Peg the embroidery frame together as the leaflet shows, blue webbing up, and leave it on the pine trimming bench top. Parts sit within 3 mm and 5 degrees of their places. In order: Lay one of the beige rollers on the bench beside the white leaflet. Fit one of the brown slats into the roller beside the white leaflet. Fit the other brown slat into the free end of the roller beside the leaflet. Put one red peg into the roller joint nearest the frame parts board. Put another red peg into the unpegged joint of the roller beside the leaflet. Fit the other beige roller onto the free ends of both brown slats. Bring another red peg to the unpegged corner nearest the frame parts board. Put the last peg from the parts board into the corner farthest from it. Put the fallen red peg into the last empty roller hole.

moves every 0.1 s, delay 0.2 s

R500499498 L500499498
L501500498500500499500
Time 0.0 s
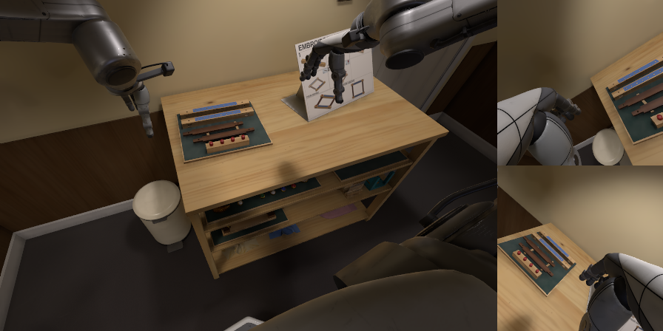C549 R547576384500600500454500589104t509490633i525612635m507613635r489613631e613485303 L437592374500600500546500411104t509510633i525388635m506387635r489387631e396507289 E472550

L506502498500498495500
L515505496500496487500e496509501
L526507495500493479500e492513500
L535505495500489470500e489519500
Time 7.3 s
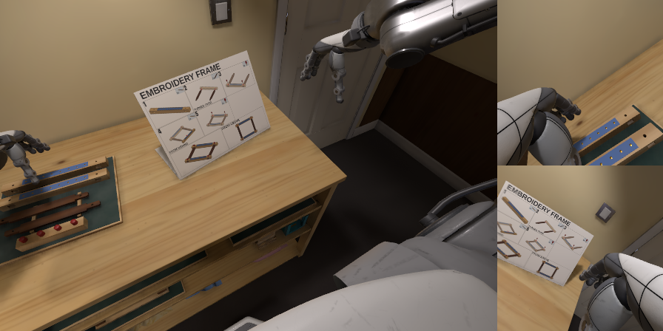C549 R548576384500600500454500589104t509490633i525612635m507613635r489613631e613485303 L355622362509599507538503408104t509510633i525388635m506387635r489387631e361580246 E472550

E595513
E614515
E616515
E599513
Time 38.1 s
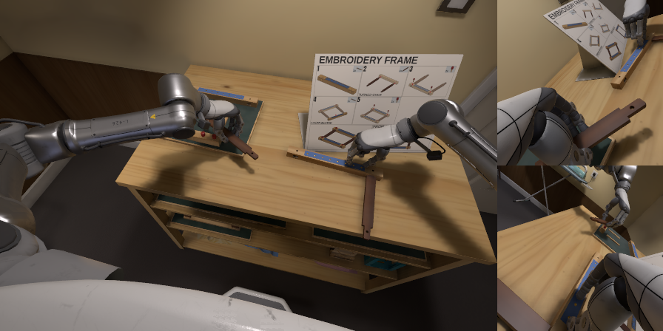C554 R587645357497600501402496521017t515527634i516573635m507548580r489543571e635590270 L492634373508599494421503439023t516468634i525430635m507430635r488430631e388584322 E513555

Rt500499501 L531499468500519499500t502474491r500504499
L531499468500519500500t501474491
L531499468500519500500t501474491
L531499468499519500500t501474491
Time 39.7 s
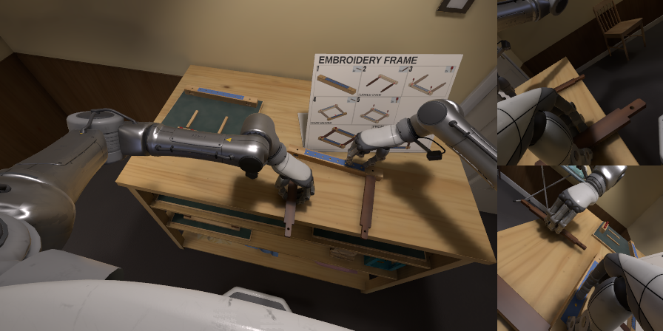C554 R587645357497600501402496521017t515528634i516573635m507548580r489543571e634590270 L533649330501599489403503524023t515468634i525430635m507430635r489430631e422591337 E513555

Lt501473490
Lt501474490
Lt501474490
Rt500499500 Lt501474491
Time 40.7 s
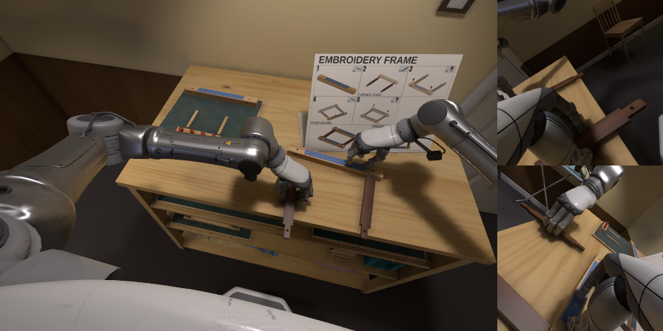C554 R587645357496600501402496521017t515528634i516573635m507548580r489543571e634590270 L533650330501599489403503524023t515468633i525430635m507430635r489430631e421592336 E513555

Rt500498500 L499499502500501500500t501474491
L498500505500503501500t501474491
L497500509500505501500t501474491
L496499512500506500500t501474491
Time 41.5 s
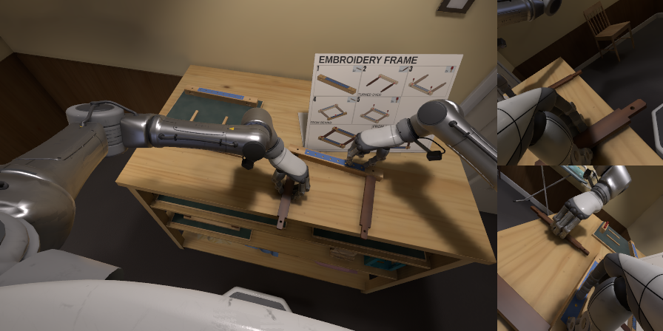C554 R587645357496600501402496521017t515527634i516573635m507548580r489543571e634590270 L531651337499599489406503535023t516468633i525430635m507430635r489430631e423587340 E513555

L498500507t501474491
L499499503500501500500t501474491
L500499503t501474490r500504499
L501499504t501474490
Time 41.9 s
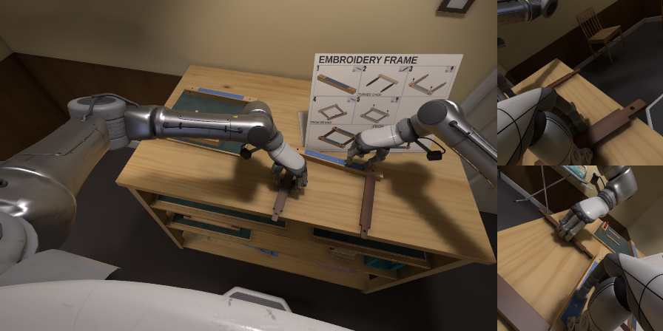C554 R587645357497600501402496521017t515528634i516573635m507548580r489543571e634590270 L530651341498599488408502540023t515468633i525430635m507430635r489430631e425585341 E513555

L501499504t501474490
Rt500499500 L501499505t501474491
L502499507t501474491
L504499511t501474491i498515496r500505498
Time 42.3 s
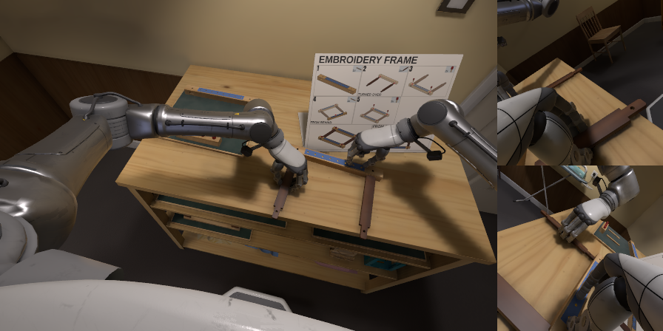C554 R587645357497600501402496521016t515528634i516573635m507548580r489543571e634590270 L531650343498599488408502540022t516468633i525430635m507430635r489430631e426585341 E513555

L505499512t501474491
L505499512t501474491
L503499510t501474490r500504499
L502499507t501473490
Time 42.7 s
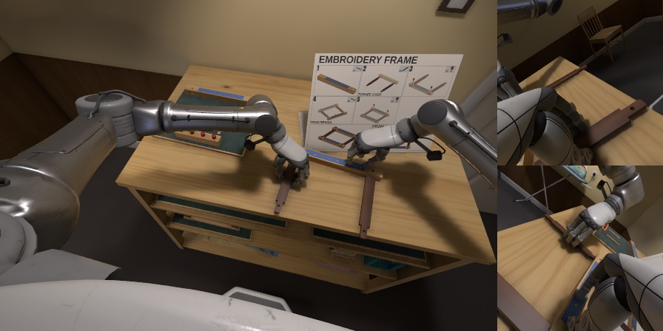C554 R587645357497600501402496521016t515528634i516573635m507548580r489543571e634590270 L533650348498599488408502540023t515468633i525430635m507430635r489430631e430584342 E513555

Rt500498500 L501499503t501474490
Lt501474490
Lt501474491
Lt501474491i498515495
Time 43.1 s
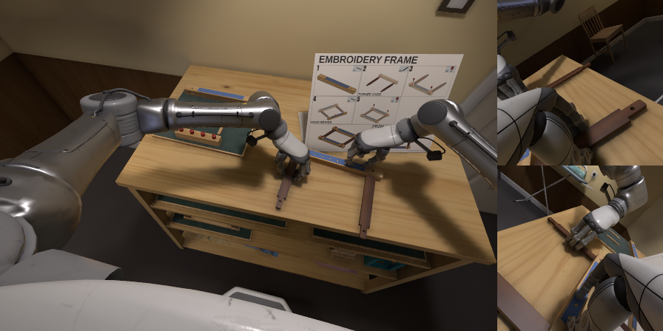C554 R587645357496600501402496521017t515527634i516573635m507548580r489543571e634590270 L534650350497599488408502540023t516468633i525430635m507430635r489430631e431584343 E513555

Lt501474491
Lt501474491
R499501498500499500500 L499499497500499500500t501474491
R499501497500498500500 L499500494500498500500t501474490
R499501497500496500500 L500500490501496500500t500474490e496500500
R499501497500495500500 L500499487501495500500t500474490
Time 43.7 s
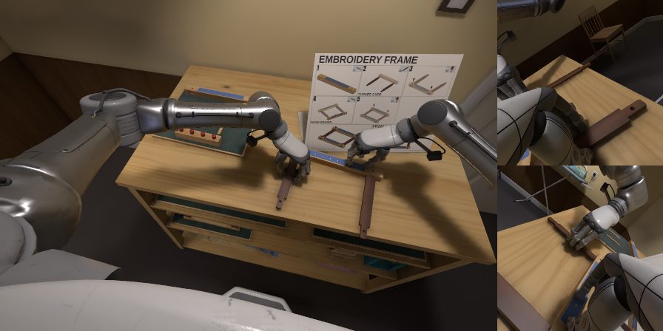C554 R587645357497600501402496520017t515527634i516573635m507548580r489543571e634590270 L533650350498599488408502539023t516468633i525430635m507430635r489430631e430584342 E513555

R498501496500494501500 L500498486500494500500t500474491
R498501496500494501500t500499501 L501499486499494500500t500474491r500505498
R499501496500494500500 L501500486500494500500t500474491
R499501497499495500500 L501500488500495499500t500474490
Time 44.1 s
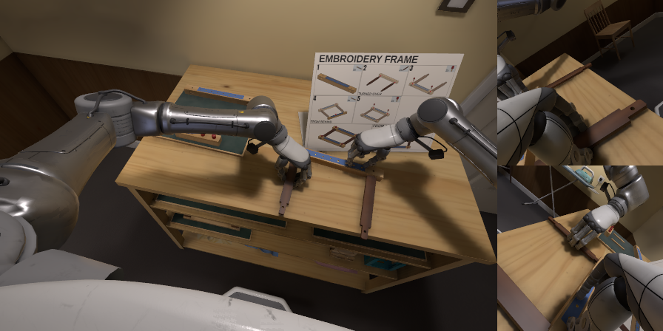C554 R587644356496600501401496512017t515527634i516573635m507548580r489543571e634589271 L534650344498599489405502531023t516468633i525430635m507430635r489430631e428585342 E513555

R499501497499496500500 L501499491500496499500t500474490r500504499
L500499495t500474490
Rt500499500 L500499500500500500500t500474490
R500501499500501501500 L499499502500501500500t500474491
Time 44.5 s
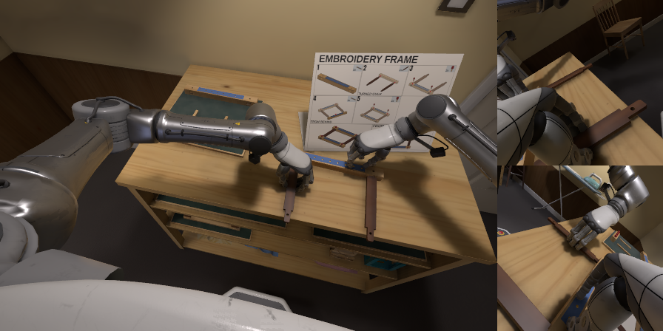C554 R587644355497600501400497505017t515528635i516573635m507548580r489543571e634589272 L535650340499599488403502525023t516468633i525430635m507430635r489430631e426587340 E513555

Lt500474491
Lt500474491
R499501499500500500500 Lt500474491
Lt500474490
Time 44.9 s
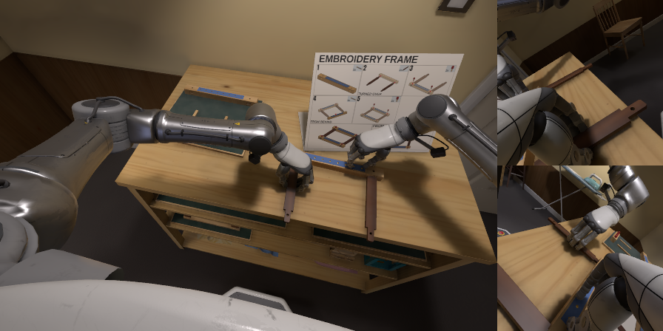C554 R587644355496600501400496506017t515527634i516573635m507548580r489543571e634589272 L535650341499599488403502525023t516468633i525430635m507430635r489430631e426586340 E513555

L500499499500499500500t500474490
L501499499t500474490
R499501498 L502499498500498500500t500474491r500505498
R499501498500498500500 L502499496500497500500t500474491
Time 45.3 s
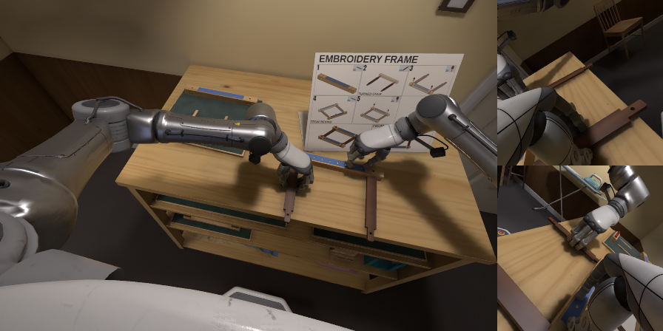C554 R587644355497600501400496506017t515527634i516573635m507548580r489543571e634589272 L535650341499599488403502525023t516468633i525430635m507430635r489430631e426586340 E513555

R499501497500497500500t500501500 L501499493500496500500t500474490
R499501497500497501500 L501500492501496500500t500474490r500504499
R499501497500497501500t501502500 L501499492501497500500t500474490
R499501497500497500500 L501499493500497500500t500474490
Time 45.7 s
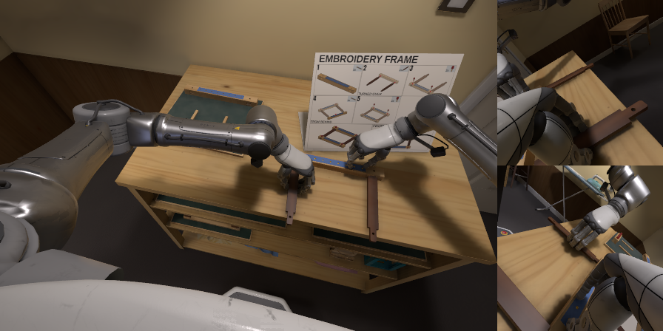C554 R587644355497600501400497502018t514526634i516573635m507548580r489543571e633589273 L536650338500599488402502520023t515469633i525430635m507430635r489430631e426588339 E513555

Rt501503499 L501500495t500474490
Lt500474491
L500499499500499500500t500474491
L499499499t500474491
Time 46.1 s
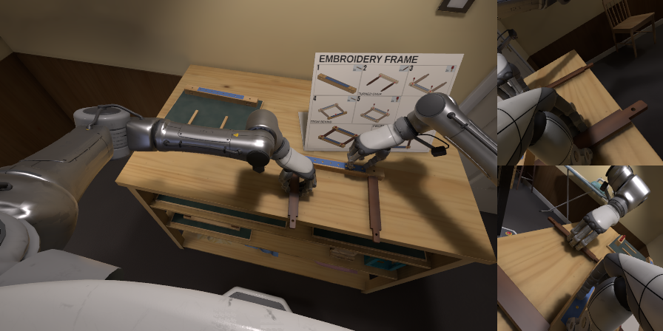C554 R587644354497600501400497500018t515527634i516573635m507548580r489543571e633589273 L536650336500599488402502517023t515469633i525430635m507430635r489430631e425590338 E513555

L499499499t500474490
L498499500500501500500t500474490
Rt500502500 L497499501500503499500t500474490
Rt500502501 L496499501500504499500t500474491
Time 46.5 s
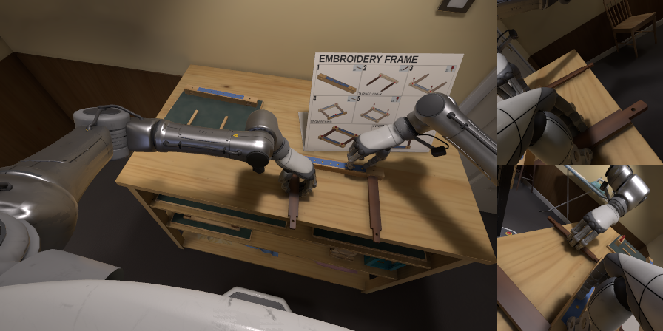C554 R587644354497600501400497500017t515528634i516573635m507548580r489543571e633589273 L536650336500599488402502517023t515469633i525430635m507430635r489430631e425590338 E513555

L495499501500505500500t500474491
L496499503500504500500t500474491
L499499506t500474491
Rt500499500 L501499507t500474491
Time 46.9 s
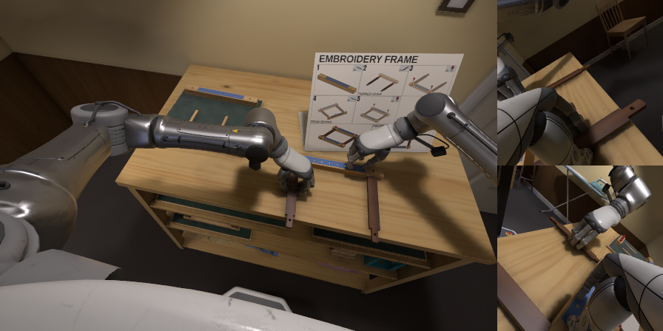C554 R587644354497600501400497500015t515530634i516573635m507548580r489543571e633589273 L534650337500599488403503524023t515468633i524430635m507430635r489430631e425588339 E513555

L501499506t500474491
Rt500498500 L501499505t500474490
L500500503t500474490
Rt500499500 L500500501t500474490r500505498
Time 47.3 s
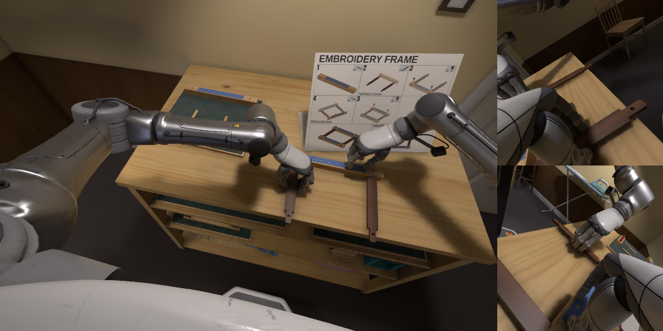C554 R587644354497600501400497500016t515528634i516573635m507548580r489543571e633589273 L535650340500599488403503524023t515469633i525430635m507430635r489430631e426587340 E513555

L500499500t499474491
Lt499474491
Lt499474491r500504499
Lt499474490
R499498498 Lt499474490
R499492498 Lt499474491
R495487500500501501500 Lt499474491
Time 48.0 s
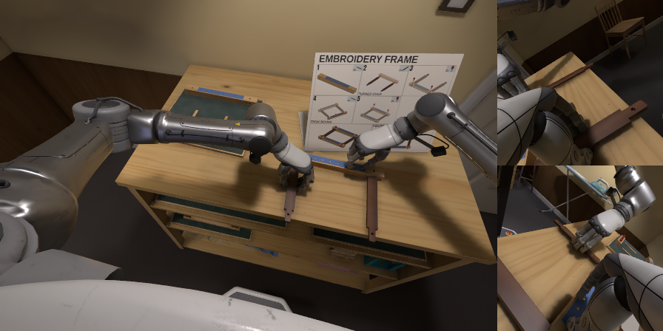C554 R587644354497600501400497500017t515527634i516573635m507548580r489543571e633589273 L535650341500599488403503524023t515469633i525430635m507430635r489430631e426587340 E513555

R487488503500504500500e498496506 L499499498t499474491
R478492506500507500500e495499508 L499499496500499500500t499474491
R470495509500509500500 L500499494500498500500t499474491
R467498510500510500500 L500500494500497500500t499474491
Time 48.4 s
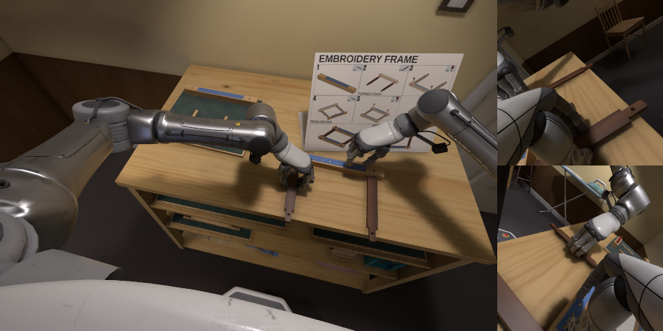C554 R583641355497600501400497504017t515527634i516573635m507548580r489543571e633588274 L535650341500599488403503524023t515469633i525430635m507430635r489430631e426587340 E513555

R467500510500510500500 L500499494500497500500t499474491
R472504508501509500500 L501499494500498500500t499474491
R480507505501506500500 L501499495500498500500t499474490
R490509502501503501500 L500499496t499474490
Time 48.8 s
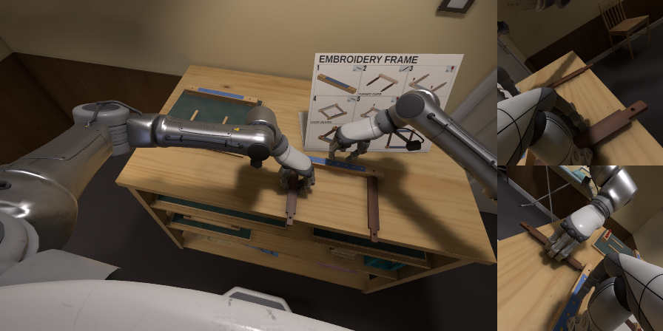C554 R569640360497600500402497518017t515527634i516573635m507548580r489543571e628591278 L536650338500599488402503520023t515469633i525430635m507430635r489430631e426589339 E513555

R496508500 Lt499474491
R499506499500501500500 Lt499474491
R500504499 Lt499474491
Lt499474491
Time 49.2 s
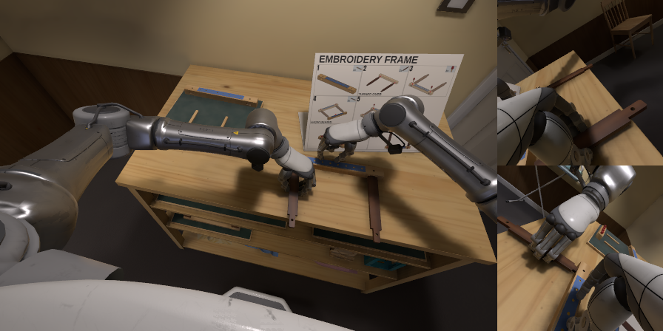C554 R565644361496600501403496523017t515527634i516573635m507548580r489543571e626594278 L536650337500599488402503519023t515469633i525430635m507430635r489430631e425589339 E513555

Lt499474491
R500503499 Lt499474491
Lt499474491
Lt499474491
Lt499474491
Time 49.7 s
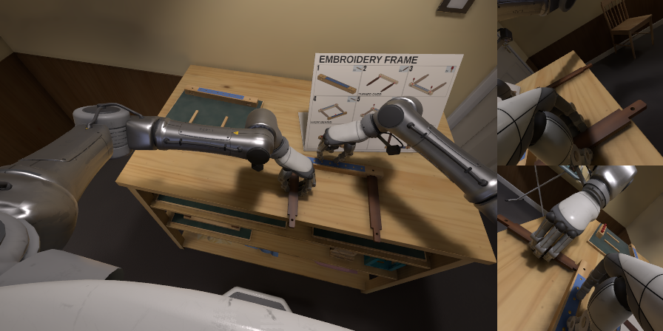C554 R566645362497600501403497523016t515528634i516573635m507548580r489543571e627594278 L536650337500599488402503519023t515469633i525430635m507430635r489430631e425589339 E513555

L499500500500501500500t499474491
Rt500498500 L497499500500503500500t499474491
L496499500500503500500t499474491
L496499500500503500500t499474491
L497499501500503500500t499474491
